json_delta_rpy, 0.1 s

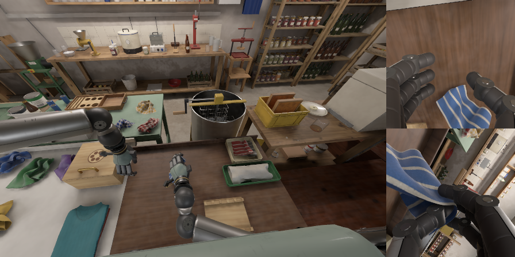R 497 31 173, 94 9 -32, 21 58 79, 0, tips 0 -5 144, 23 -6 144, 0 10 150, -23 -2 144. L 466 258 186, 0 0 -100, 98 -18 0, 40, tips 0 30 145, 23 -28 147, 0 -28 147, -23 -28 147. Base. Camera 134 -7 778, 68 -8 -73, -11 -99 0

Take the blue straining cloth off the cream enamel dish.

{"right": {"position": {"x": -0.4, "y": -3.6, "z": -2.2}, "rotation": {"roll": 0.7, "pitch": 0.6, "yaw": 0.0}}}
